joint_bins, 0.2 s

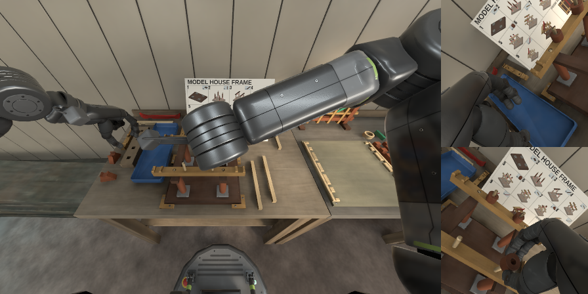R joints 118 13 -94 126 75 -92 113, 349 25 1021, 2 0 -100, 100 0 2, 18, tips 15 31 124, 24 64 126, 7 63 125, -10 43 56, -22 41 51. L joints 87 78 -67 122 86 -70 20, 426 293 1023, -1 0 -100, -91 42 1, 38, tips 15 -20 125, 24 -73 125, 7 -74 125, -10 -41 66, -21 -39 60. Torso joints 263. Base. Head 0 45. Camera 105 3 1350, 66 0 -75, 0 -100 0

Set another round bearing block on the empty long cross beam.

127 128 126 129 126 128 129 7 128 128 128 128 128 128 128 128 128 128 128 128 128 128 128 128 128 128 128 128 128 128 102 128 128 128 128 128 128 128 128 128 128 128 128 128 128 128 128 128 128 128 128 128
